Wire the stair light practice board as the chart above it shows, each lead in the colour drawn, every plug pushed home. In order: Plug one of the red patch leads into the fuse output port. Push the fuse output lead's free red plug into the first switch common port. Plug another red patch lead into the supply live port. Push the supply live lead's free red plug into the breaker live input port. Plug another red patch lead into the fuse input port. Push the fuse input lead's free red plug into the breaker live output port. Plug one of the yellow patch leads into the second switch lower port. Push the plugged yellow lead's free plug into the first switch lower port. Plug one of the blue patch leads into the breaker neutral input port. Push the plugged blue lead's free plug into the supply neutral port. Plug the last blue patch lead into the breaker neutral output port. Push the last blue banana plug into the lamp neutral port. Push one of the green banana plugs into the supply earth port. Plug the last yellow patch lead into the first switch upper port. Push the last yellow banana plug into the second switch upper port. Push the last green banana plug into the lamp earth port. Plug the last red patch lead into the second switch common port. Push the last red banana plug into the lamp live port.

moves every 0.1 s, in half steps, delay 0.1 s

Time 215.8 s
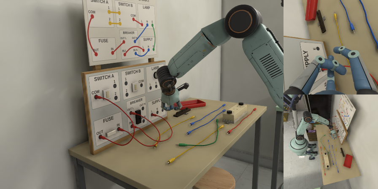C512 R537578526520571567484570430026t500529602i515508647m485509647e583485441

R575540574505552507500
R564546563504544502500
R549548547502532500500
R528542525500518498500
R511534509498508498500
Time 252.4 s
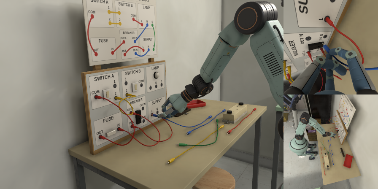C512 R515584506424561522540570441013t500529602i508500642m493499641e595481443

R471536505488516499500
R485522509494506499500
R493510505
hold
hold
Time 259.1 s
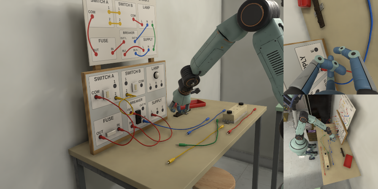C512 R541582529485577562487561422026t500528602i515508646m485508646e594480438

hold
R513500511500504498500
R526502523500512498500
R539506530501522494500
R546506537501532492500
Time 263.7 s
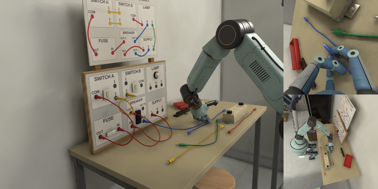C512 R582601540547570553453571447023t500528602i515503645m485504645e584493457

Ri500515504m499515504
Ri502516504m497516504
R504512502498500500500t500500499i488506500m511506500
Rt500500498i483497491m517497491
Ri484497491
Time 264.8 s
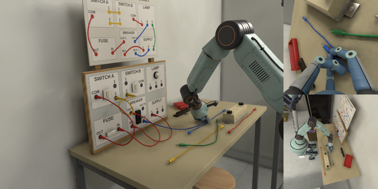C512 R582602540547571553453571447013t500528602i508501642m492501642e584493458

hold
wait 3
Rt500500501i485497491m514496491
Rm515496491
Rt500500502
Rt500500502i486499492m514498492
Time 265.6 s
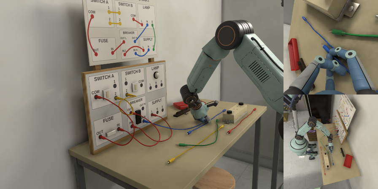C512 R582602540547571553453571447013t500528600i508499641m493500641e584493458

Ri486500493m514499493
Rt500500498
hold
hold
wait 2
R502484500504496502500
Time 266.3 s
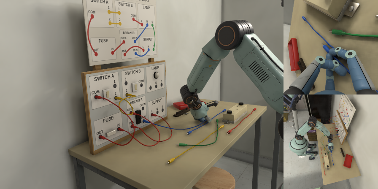C512 R582602540547571553453571447013t500528600i508499641m493499642e584493458

R498464500503492506500
R484454494501478510500
R467454489499464512500
R453466483497454514500
R448478482495450512500
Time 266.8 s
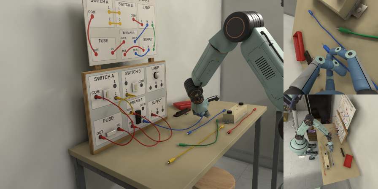C512 R578594539533573560458568440013t500528600i508500642m493500642e590486450

R446484482493446511500
R445488484495446510500
R445492484497446510500
R445494484497446510500
R447494484497446510500
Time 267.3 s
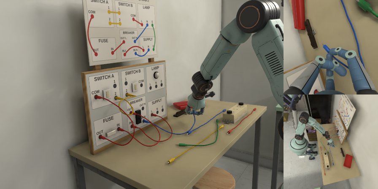C512 R562590534494578563487562422013t500528600i508500642m493500642e596480441

R445496484499446510500
R443496486501446510500
R441494486503444510500
R439494488503444512500
R435496489505446513500
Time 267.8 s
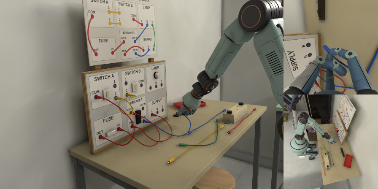C512 R545588529457576550522562425013t500528600i508500642m493500642e597480441

R440498498505456511500
R449498507505466509500
R465498512503480506500
R478500514502492504500
R489500507502498502500
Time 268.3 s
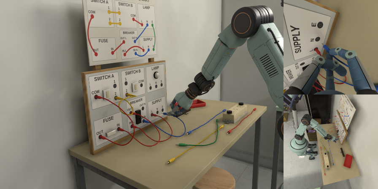C512 R530587528436569533542567439013t500528600i508500642m493500642e594484449

R496500504
hold
R500500500500500502500
hold
hold
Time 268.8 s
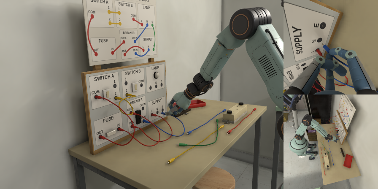C512 R528587529435568532541568440013t500528600i508500642m493500642e594485450

hold
R496500504502504500500
R493500505502508502500
R491500505502506502500
R491500507
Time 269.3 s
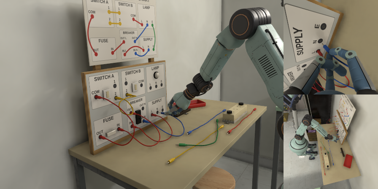C512 R528587530435567535539569439013t500528600i508500642m493500642e594485450

R491500509
R493500507
R493500507
R491500507
hold
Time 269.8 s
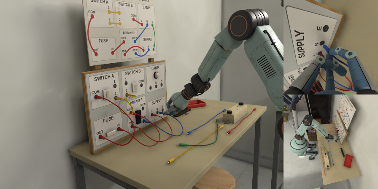C512 R525587532435567536538570439013t500528600i508500642m493500642e592486452

hold
hold
hold
hold
R495500506
R491500511
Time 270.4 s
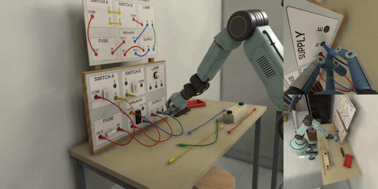C512 R525587532435567536538570439013t500528600i508500642m493500642e592486452

R487500511
R487500511
R487498513
R484498514
R484498514
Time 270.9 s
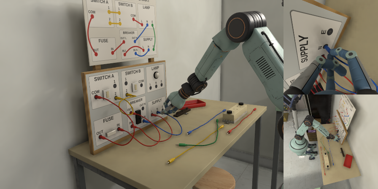C512 R522587535435567536538569439013t500528600i508502642m493503642e591487453

R484496514
R484500514
R487502511
R494506503t500500501
R498510498
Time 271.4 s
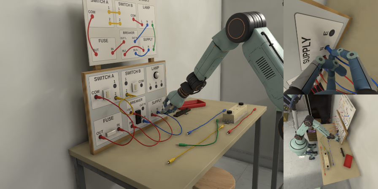C512 R522586535435567535539569439016t500528600i508506643m493507643e591488454

R498510498t500500502
hold
hold
R496502504
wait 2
Rt500499498i507504499m493504499
Rt500500499
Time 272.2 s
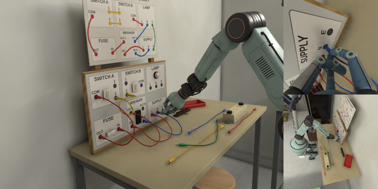C512 R522587535435567536538570439013t500528602i508502642m493503642e591487454

hold
Ri509505501m491505501
Rt500500502i505504504m495503504
Ri500502503m499501503
Ri496500502m503499502
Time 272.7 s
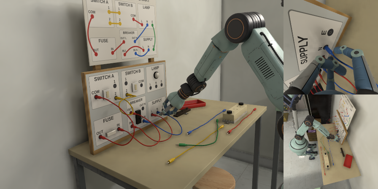C512 R522587535435567536538570439029t500528602i518508643m483509643e591488454

Rt500500498i497500502m502500502
Rt500500497i499500502
hold
Rm500500501
hold
R502498498t500500501
R508484497502498500500
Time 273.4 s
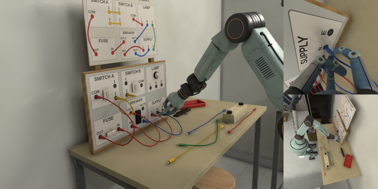C512 R522587535435567536538570439026t500528599i515508646m485509646e591488454

R515468493508492499500t500500502
R524460484514480497500t500500502
R533460477519466494500
R543470472519456490500
R547486469517452488500
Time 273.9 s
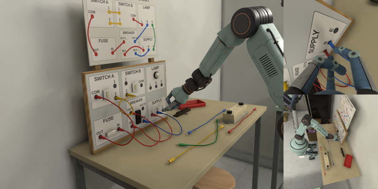C512 R527579532431565532548574453026t500528602i515508646m485509647e595483449

R547498469517448488500
R547506471515446488500
R545510474511446489500
R545512474511444489500
R545514476509442491500
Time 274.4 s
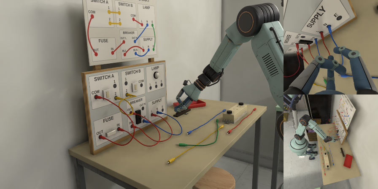C512 R540578523428569508569572493026t500528602i515508646m485509647e599483450

R543516476507442493500
R542518478505444494500
R543520476503444494500
R543524474498444496500
R541528476494444497500
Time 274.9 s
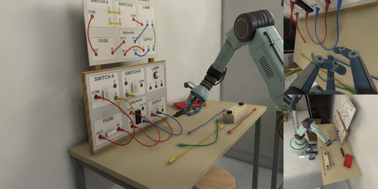C512 R552582516437574476565567535026t500528602i515508646m485509647e601487459

R532534481492450497500
R521540488490460499500
R511538493490474499500
R502532498494486499500
R500518500498494500500
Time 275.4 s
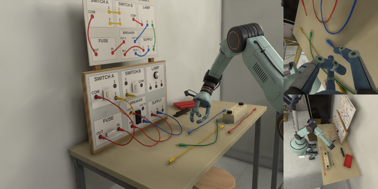C512 R560592510453571448547570554026t500528602i515508646m485509647e599497472

hold
hold
hold
hold
R487506489
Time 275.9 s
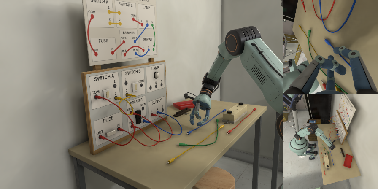C512 R561594510455571446545571554026t500528602i515508646m485509647e598499474

R476512475
R471514471500502500500
R474514475
R484520484
R493524493
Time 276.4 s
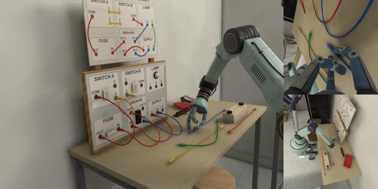C512 R555597504454571446546571554026t500528602i515508646m485509647e596498471

R498524498
R500522498
Ri500503501m500503501
Ri500508503m499509503
R498510498i500513503m498514504
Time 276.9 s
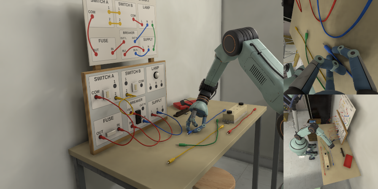C512 R554601504454571446546571554023t500528602i515504645m486503645e595500473

R498510498i500515504m497516504
Rt500500499i488505500m511506500
Rt500500498i483498491m517498491
hold
Ri492501495m509500495
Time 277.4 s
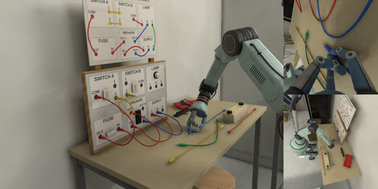C512 R554601504454571446546571554014t500528601i508502643m492502643e595500473

Ri494504498m507503498
Rt500500501i494504499m506504499
Rt500500502i495504500
Ri496504500m505504499
hold
Rt500500498i497505500
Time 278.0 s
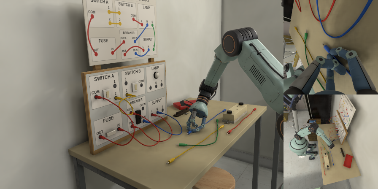C512 R554602504454571446546571554014t500528601i508502643m492502642e595500473

hold
hold
Ri486496492m514496492
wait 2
Rt500500501i486498493m513498493
Rt500500502i487499493
Ri487500493
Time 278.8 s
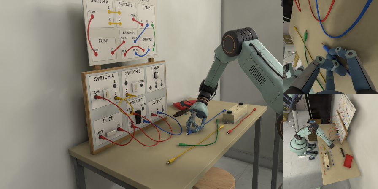C512 R554602504454571446546571554013t500528600i508500642m493500642e595500473

hold
Rt500500498
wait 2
R500484500502504500500
R498464500504512500500
R490454497506526499500
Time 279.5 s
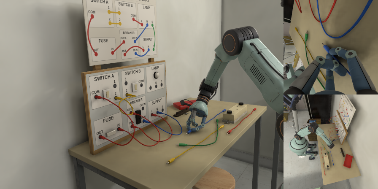C512 R554600504453571448547570553013t500528600i508500642m493500642e595499472

R480452496504540496500
R468454497501550494500
R458460498496554496500
R452466497494556499500
R452472497492556499500
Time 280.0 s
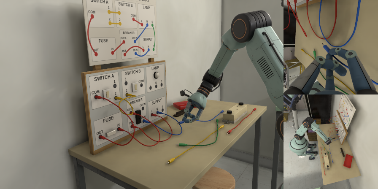C512 R546588504439574472568567529013t500528600i508500642m493500642e598487457

R452476497488558501500
R452478497486556503500
R450478497483556504500
R452480497483554506500
R450480497481554508500
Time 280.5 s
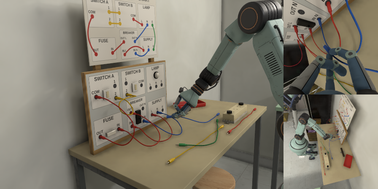C512 R532582503430571498570569482013t500528600i508500642m493500642e598480444

R448478499479552510500
R442476500479550512500
R439478502478548514500
R445480506481542512500
R452486513485532510500
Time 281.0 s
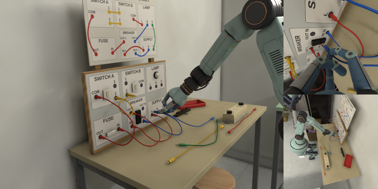C512 R516576504428566519545566439013t500528600i508500642m493500642e598478437

R464492514491518507500
R476498514498508504500
R489498509
R498500504500500502500
hold
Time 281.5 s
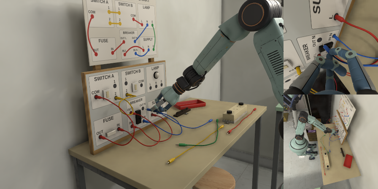C512 R509574507427564524534564431013t500528600i508500642m493500642e596479438

hold
hold
hold
R498500504500504500500
R493500507502508500500
R491500507
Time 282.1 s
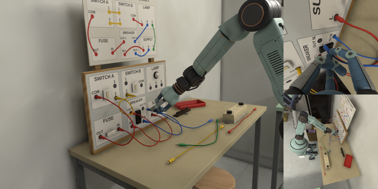C512 R509574508427564525532564430013t500528600i508500642m493500642e595479438

R491500507
R491500509
R491500507
R491500507
R491500507
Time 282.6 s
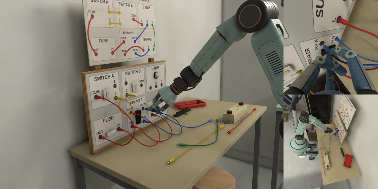C512 R506574510428564527531565430013t500528600i508500642m493500642e594480439

hold
hold
hold
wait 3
R495500506
R491500509
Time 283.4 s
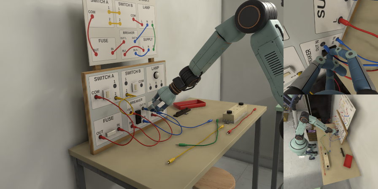C512 R506574511428564527531565430013t500528600i508500642m493500642e593481440

R489500511
R489500511
R489498511
R485498512
R484498516t500500502
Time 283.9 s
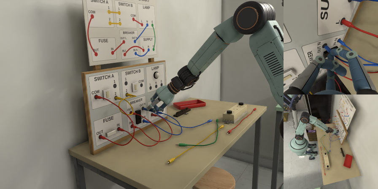C512 R504574512428564527531564430014t500528600i508504643m493504642e592481441

R482500518t500499500
Rt500499499
hold
R492508503
R498510498
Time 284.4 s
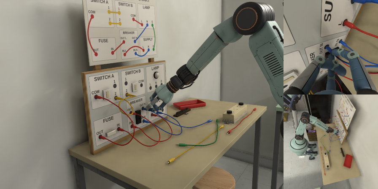C512 R503573513428564526532564430016t500527599i509507643m492507643e592482442

R498508498
hold
hold
R500500500
R504498496500500502500
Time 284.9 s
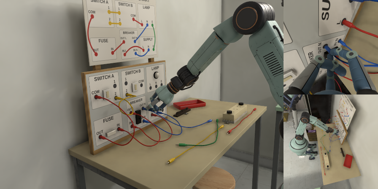C512 R504574513428564527531565430013t500527599i508502642m493503642e592482442

R505500494503502506500
R505500494509506511500t500500499
R505502494514508516500i487499493
R503502494516510520500m512498493
R503502494520512522500t500500501
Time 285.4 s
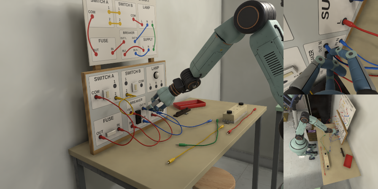C512 R504574512424556533524571433012t500527598i508501642m493501642e593481440

R504504496522512524500t500501502
R504504498522512522500
R504502500518512518500
R497500506511506511500
R491500509504502504500t500500502
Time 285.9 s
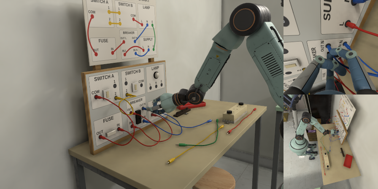C512 R504574512420533549502584446013t500528600i508502642m493502642e589483442

R484498514t500500499
R482498516
R484498514
hold
hold
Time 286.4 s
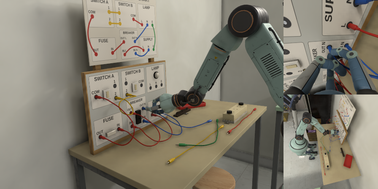C512 R504574513420532550500585447014t500528599i508503642m492503642e588484443

hold
hold
hold
hold
hold
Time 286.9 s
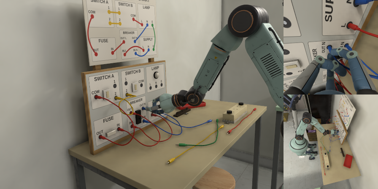C512 R504574513420532550500585447014t500528599i508503642m492503642e588484443

R493500507
R498500502
R500500500
hold
hold
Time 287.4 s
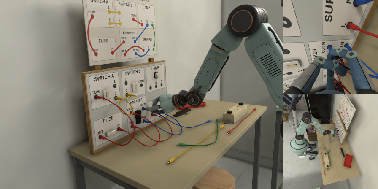C512 R504573513419531550500585447014t500528599i508503642m492503642e589483443

Rt500500501
Rt500500502
hold
Rt500500502i502502499m498502499
Ri507504499m493504499
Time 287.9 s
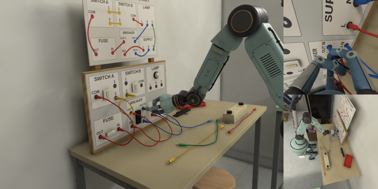C512 R504573513419531550499585447014t500528601i508503642m492503642e589483443

Rt500500498
Ri507504499m493504499
Ri506504504m494504504
Ri501502503m499502503
Ri497500502m502500502
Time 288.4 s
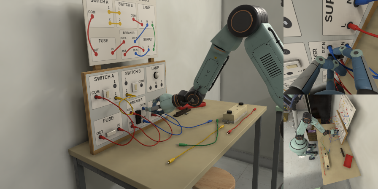C512 R504573513419531550499585447025t500528600i516507641m485507641e589484443

Rt500500501i497500502m502500502
Ri499500503m500500503
Rt500500502
Rt500500502m500500501
hold
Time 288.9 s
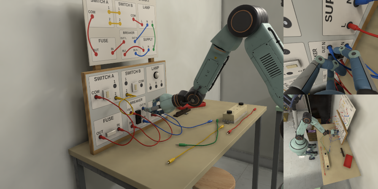C512 R504573513419531550499585447026t500528601i515509646m484509647e589484443

hold
R508482497500502500500
R521464492498504502500
R542454484488508499500
R561458478477514494500
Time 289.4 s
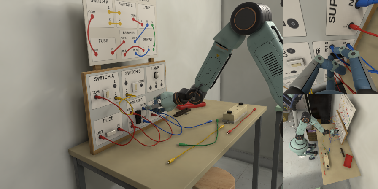C512 R506570512420531551498584446026t500528602i515509647m485508647e591481440

R578480488467524487500
R588504505462532482500
R585518517462538480500
R580522522464542478500
R570524521468542479500
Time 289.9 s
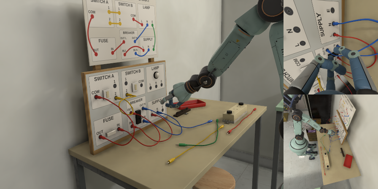C512 R527567511438556556491566425026t500528602i515509647m485508647e605474425

R562522519474542481500
R550518517480536484500
R537512514489528487500
R521506508495516491500
hold
